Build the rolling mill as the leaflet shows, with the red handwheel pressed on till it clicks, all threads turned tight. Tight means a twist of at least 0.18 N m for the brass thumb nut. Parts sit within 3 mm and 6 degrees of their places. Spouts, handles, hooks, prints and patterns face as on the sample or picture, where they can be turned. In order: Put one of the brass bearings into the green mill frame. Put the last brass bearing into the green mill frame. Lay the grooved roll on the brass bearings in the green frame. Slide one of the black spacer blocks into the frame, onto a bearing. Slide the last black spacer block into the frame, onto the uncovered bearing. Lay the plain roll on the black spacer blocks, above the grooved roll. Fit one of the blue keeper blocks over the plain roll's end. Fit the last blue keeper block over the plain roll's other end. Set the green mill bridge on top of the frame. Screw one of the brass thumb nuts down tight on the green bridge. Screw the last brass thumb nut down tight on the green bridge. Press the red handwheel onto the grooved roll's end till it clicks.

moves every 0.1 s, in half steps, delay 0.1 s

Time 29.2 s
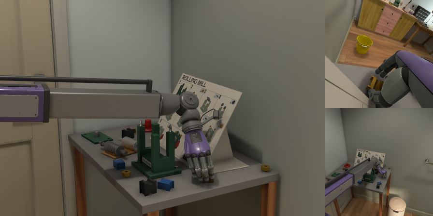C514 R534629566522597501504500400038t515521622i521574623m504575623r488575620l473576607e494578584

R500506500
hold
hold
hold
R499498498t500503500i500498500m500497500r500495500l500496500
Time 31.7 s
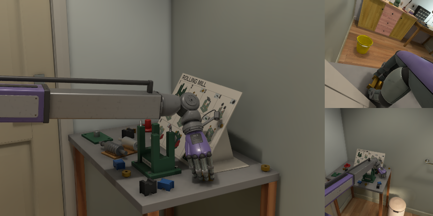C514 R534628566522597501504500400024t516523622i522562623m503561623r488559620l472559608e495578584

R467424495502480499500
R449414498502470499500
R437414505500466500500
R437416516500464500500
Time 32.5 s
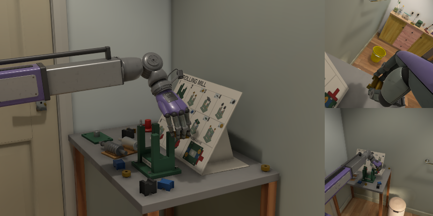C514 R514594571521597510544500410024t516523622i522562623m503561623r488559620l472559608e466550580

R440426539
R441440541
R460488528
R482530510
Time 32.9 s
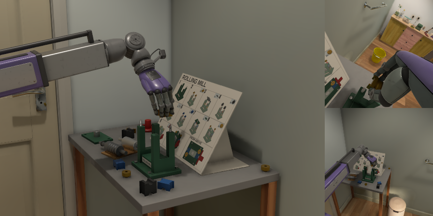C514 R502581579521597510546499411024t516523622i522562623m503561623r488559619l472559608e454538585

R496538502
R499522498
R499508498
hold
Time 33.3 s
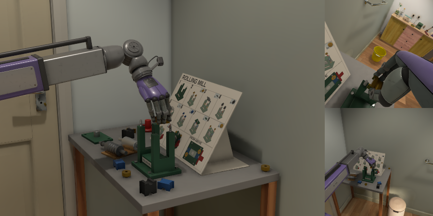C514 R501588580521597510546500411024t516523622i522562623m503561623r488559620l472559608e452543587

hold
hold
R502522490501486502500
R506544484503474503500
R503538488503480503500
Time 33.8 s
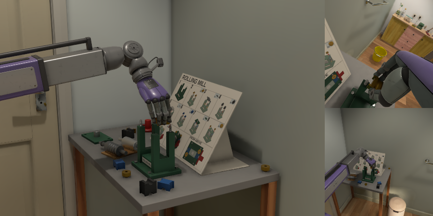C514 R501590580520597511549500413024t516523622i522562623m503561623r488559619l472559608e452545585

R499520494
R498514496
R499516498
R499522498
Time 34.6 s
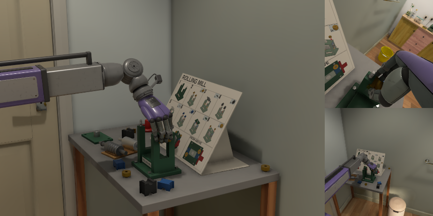C514 R501603579517597514556502417024t516522622i522562623m504561623r488559619l472559608e451555582

R499542498
R499534498
R498524496
R498516496
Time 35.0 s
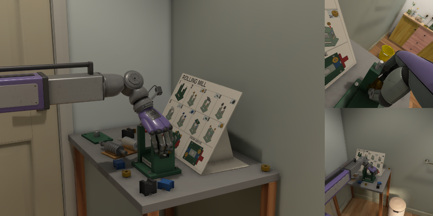C514 R502612579517597514556502417024t516522622i522562623m504561623r488559619l472559608e451563582

R499512498
R499506498
hold
hold
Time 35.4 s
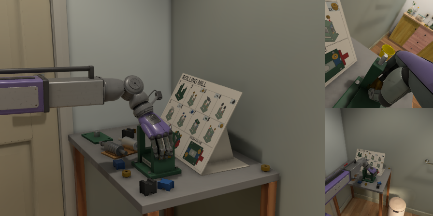C514 R502616579517597514556502417024t516522622i522562623m504560623r488559619l472559608e451566582

hold
R499496498t500511497i499496499m501497498r500499500
R499494498t500499500i500499500m500499500r500499500
Ri500501500m500501500r500501500l500501500
hold
Rt500501500i500501500m500502500r500502500l500502500
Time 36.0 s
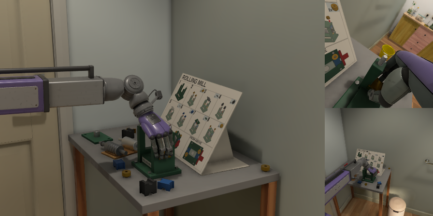C514 R502615579517598514556502417027t515520623i521563623m504561623r488559620l472559608e451565582

Rt500500499i500501500r500502500l500502500
Rt500496499i500506500m500505500r500505500l500506500
R499496498t500499500i500504500m500503500r500504500l500504500
R499490498t500498500i500507500m500507500r500507500l500508500
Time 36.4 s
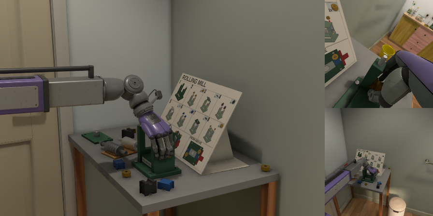C514 R502615579517597514556502417031t516519622i521565623m504564623r488562620l472562608e451565582

R499476498t500499500i500507500m500508500r500510500l500509500
R497448499t499500500i500505500m500507500r500509500l501508500
R497420499500498500500t500502500
R496404500500494500500t500503500l500503500
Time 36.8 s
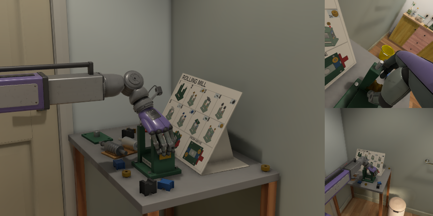C514 R502610579517597514556502417041t515517622i521573623m504573623r488573620l473572608e451561582

R492404506498488501500t500503500l499503500
R484420524497476499500
R476440545496466500500l500501500
R472460562496462500500t500501500
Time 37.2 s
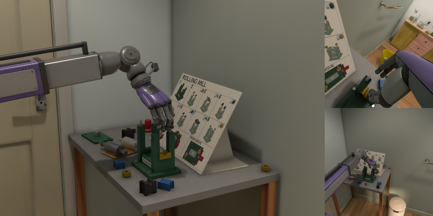C514 R500591581516598514564501423038t515520622i521574623m504574623r488575620l472576607e449545582

R472474571496460502500
R472486575496460502500
R472492575496462502500
R472496577497462499500
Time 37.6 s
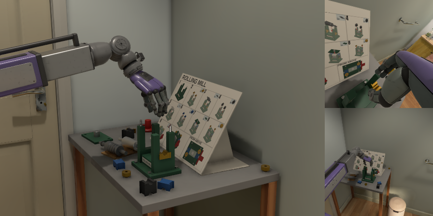C514 R494585596511598514583499445038t515521622i521574623m504574623r488575620l472576607e442540588

R474500576497462499500
R472506577496460502500
R474508576496460502500
R474510576496462502500
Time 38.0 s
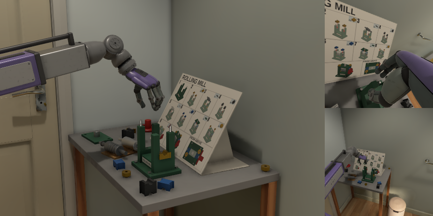C514 R488585613507599513596498470038t515521622i521574623m504574623r488575620l472576607e437540597

R476512576498462501500
R476514576498462501500
R476516576496462502500
R476516576496462500500
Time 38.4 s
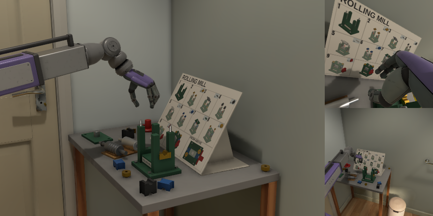C514 R483588630502599511600498499038t515521622i521574623m504574623r488575620l472576607e434542605

R476520576495464498500
R479518561494472496500
R487508532
hold
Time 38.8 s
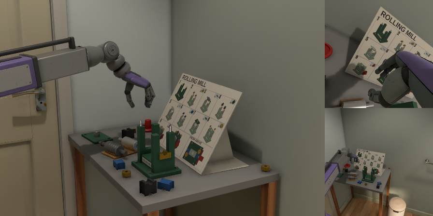C514 R478592646501600507597497524038t515521622i521574623m504574623r488575620l472576607e432546615

hold
hold
R502496499502500499500
R511488510506498493500
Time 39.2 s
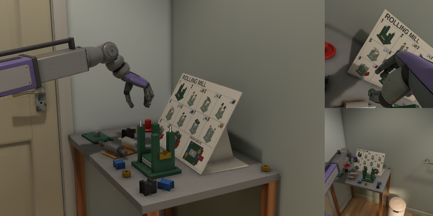C514 R477593647501600507597497525038t515521622i521574623m504574623r488575620l472576607e432546616

R523478523511496484500
R531470532515496474500
R533466536517496469500
R528466534519498468500
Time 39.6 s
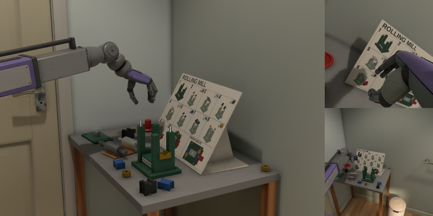C514 R482589652512598513595485527038t515521622i521574623m504574623r488575620l472576607e432546617

R523466527519498468500
R517468523518496466500
R511468519518494466500
R504466520516492467500
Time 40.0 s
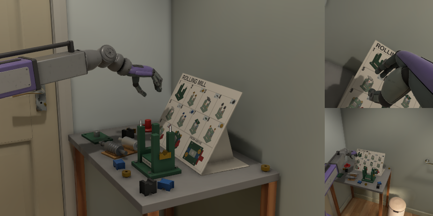C514 R488582659534591526588460525038t515521622i521574623m504574623r488575620l472576607e430550618

R498466520516490467500
R491468524514488468500
R486466528513486468500
R480466535511480471500
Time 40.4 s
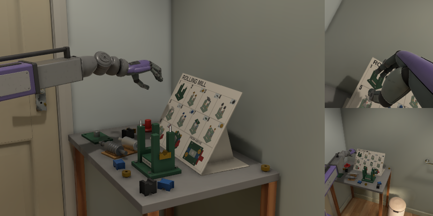C514 R489574664552577538574438525038t515521622i521574623m504574623r488575620l472576607e426555617

R474472542510476474500
R468480547505472476500
R465486550502472480500
R471492539499476487500
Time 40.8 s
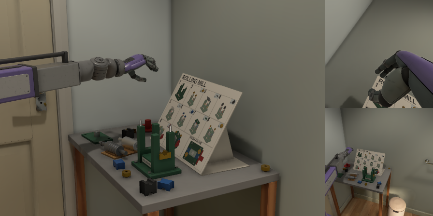C514 R484568674558563552555423532038t515521622i521574623m504574623r488575620l472576607e424559618

R482498523499484494500
R487498516498488496500
R486502517497488497500
R486504517496488500500
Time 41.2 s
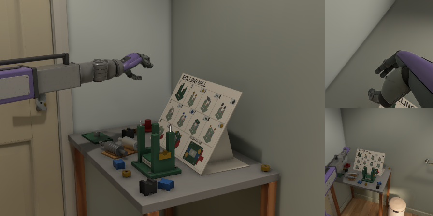C514 R479568681554560559545420540038t515521622i521574623m504574623r488575620l472576607e424560620

R485504520496486500500
R479514533489480500500
R471526545482474503500
R473538544476474506500
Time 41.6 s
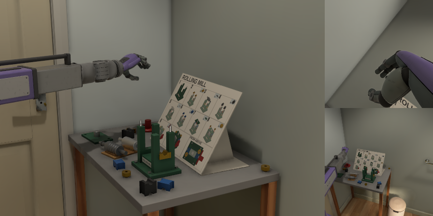C514 R475570687548562562539422548038t515521622i521574623m504574623r488575620l472576607e426561622

R477546538473476509500
R485550530470480511500
R493550525469484513500
R499550518467488514500
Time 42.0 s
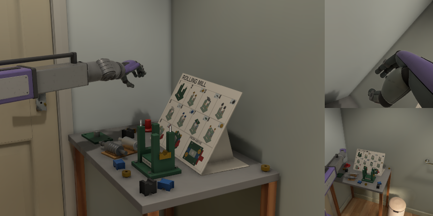C514 R470581696534576555533435568038t515521622i521574623m504574623r488575620l472576607e430560629

R501552513466492517500
R502552506468496516500
R503550501468496516500
R499552494468498516500
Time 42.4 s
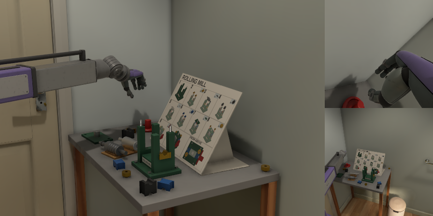C514 R470593699521590537535458584038t515521622i521574623m504574623r488575620l472576607e436559637

R495554489466498517500
R489554485467498519500
R486556482469498518500
R481560476470498517500
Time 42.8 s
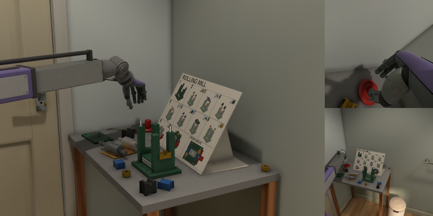C514 R469606697508599514537484591038t515521622i521574623m504574623r488575620l472576607e441560644

R478564475474500516500
R482560479483500512500
R487554486491500508500
R492532492
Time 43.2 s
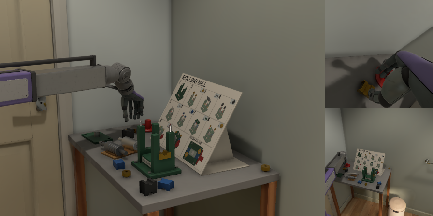C514 R465620691497600496537504593038t515521622i521574623m504574623r488575620l472576607e442567647

R497508497
hold
hold
R499506498
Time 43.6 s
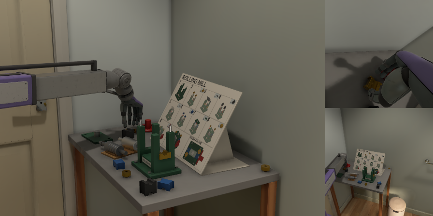C514 R464624691495600494537507592038t515521622i521574623m504574623r488575620l472576607e442570647

R498516496500498500500
R497520497
R497518497
R498514496
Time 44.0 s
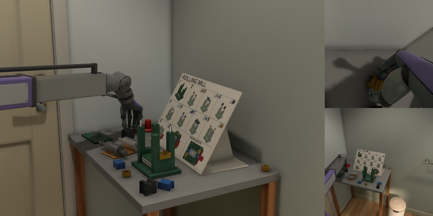C514 R463628691495600494537507593038t515521622i521574623m504574623r488575620l472576607e442573647

R498510496
hold
hold
hold
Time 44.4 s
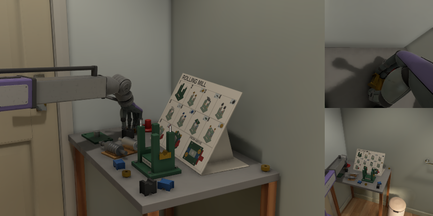C514 R463630690495600494537507593038t515521622i521574623m504574623r488575620l472576607e442576647

R499498498t500504500i500494500m500496500r500496500l500496500
R499500498t500505500i500493500m500494500r500494500l500495500
Rt500505500i500492500m500494500r500494500l500495500
Rt500504500i500492499m500494500r500494500l500494500
Rt500499500i500498500m500494500r500494500l500493500
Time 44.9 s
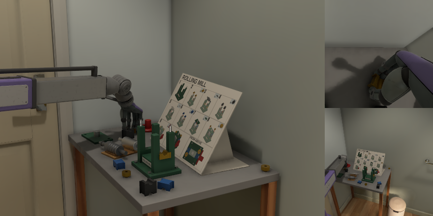C514 R463630690495600494537507593027t515525622i522567623m504568623r488568620l472571608e442576647

Rt500502499i499497499m500499499r500493500l500494500
Rt500510497i499494499m500499499l500494500
Rt501518495i499491498m501498499r500498499
Rt501521493i500489497m501495498r500497499l500498500
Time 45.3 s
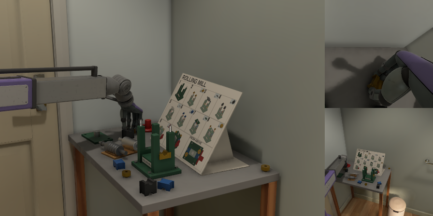C514 R463630690495600494537507593026t516524622i521565623m504566623r487564620l472563608e442576647

Rt501520494
R499496498t500519494i500488497
R499490498
R499478498
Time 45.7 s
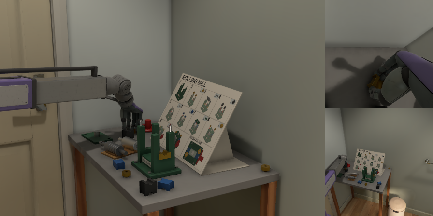C514 R463630690495600494537507593024t516526622i521565623m504565622r487564620l472561608e442576647

R500458496500506500500
R501440493500514500500
R504436483500526500500
R508442473499534498500
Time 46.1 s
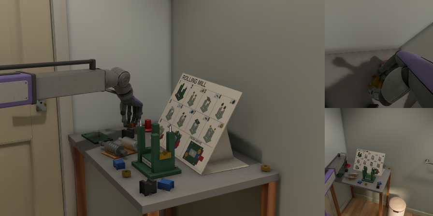C514 R464621690495600495543507590024t516526622i521565623m504565622r487564620l472561608e441569647

R512446462499538498500
R514452457500538500500
R514458452500538500500
R515462450500540500500
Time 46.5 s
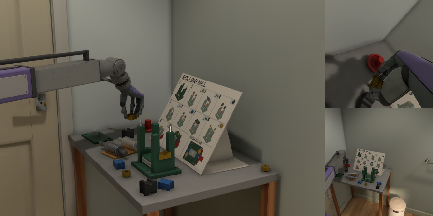C514 R466611682494600496566507575024t516526622i521565623m504565622r487564620l472561608e437560642

R518462446500540500500
R518464446499538498500r501495499
R517468445499538498500
R517470445500538500500
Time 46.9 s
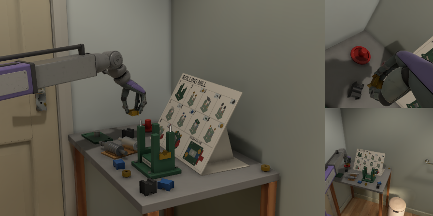C514 R470604671493600498585507553024t516526622i521565623m504565622r487564620l472561608e435554636

R519472444500538500500
R519472444500538500500
R517474445497538499500
R517474445497538499500
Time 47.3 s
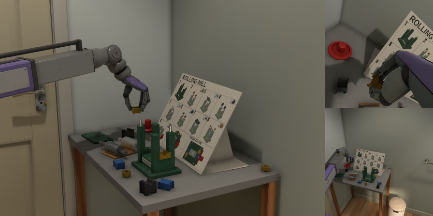C514 R474599660493600501596507526024t516526622i521565623m504565622r488564620l472561608e435549630

R519476442500540500500
R518476440500540500500
R519476442498538501500
R519476442498538501500
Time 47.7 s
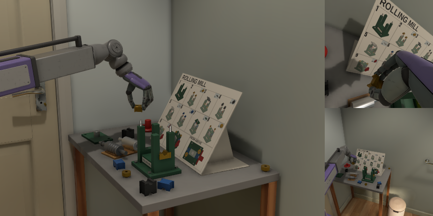C514 R478594648493600503600507497024t516526622i521565623m504565622r488564620l472561608e436545626

R519478442500538500500t499519494i499489498r500494498
R518480440500538500500
R516482441498538501500
R516482441498538501500
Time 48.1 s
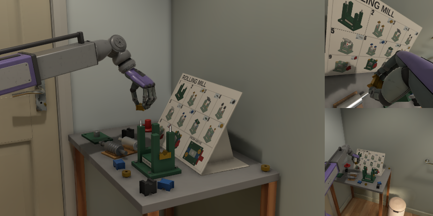C514 R482590636494600505595507470024t516525622i521565623m504565622r487563620l472561608e439542622

R515482439497538499500
R516482441500538500500
R515482439500540500500t499519494m499497499r501495498
R515484439500538500500
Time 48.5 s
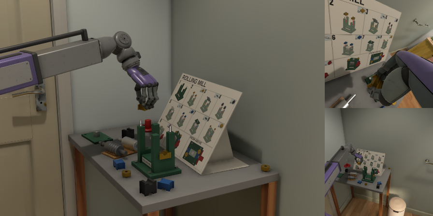C514 R486587623495600506582507444024t516525622i521564623m504565622r487563620l472561608e443539617

R514488437498538501500
R514492435498538501500r501496499
R510498437500540500500
R505506441500538500500
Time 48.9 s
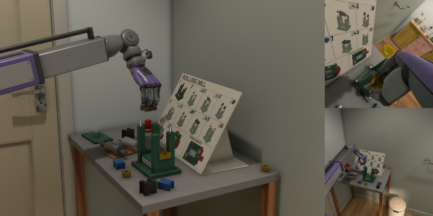C514 R489585611497600507563507423024t515525622i521564623m503565622r488563620l472561608e449537612

R499526457498530501500
R496540476498522501500
R497536488
R498520494
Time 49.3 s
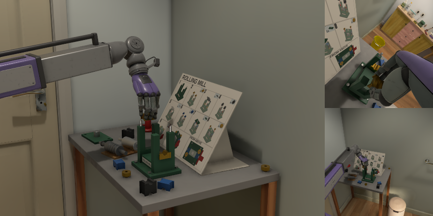C514 R489592603499600507546507411024t515525622i521564623m503565622r488564620l472561608e453542608

R499508498500500500500
hold
hold
hold
R498498496501494497500
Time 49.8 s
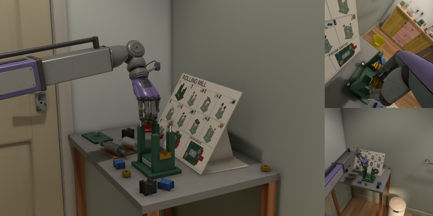C514 R489594603498600507546507411024t515525622i521564623m503565622r488564620l472561608e453545608

R498500496501490497500
R498504496
R498508496502498499500
R498510496
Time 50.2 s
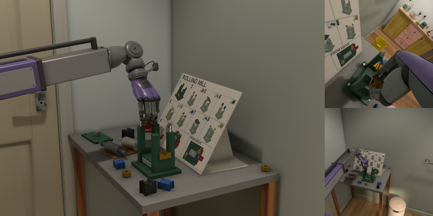C514 R489595603499600507550507414024t515525622i521564623m503565622r488564620l472561608e452546607

R498514496
R499522498
R499530498
R499536498
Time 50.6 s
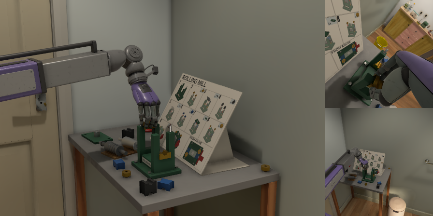C514 R489599603500600508550507414024t515525622i521564623m503565622r488564620l472561608e452549607

R499540498
R498542496
R498540496
R499534498
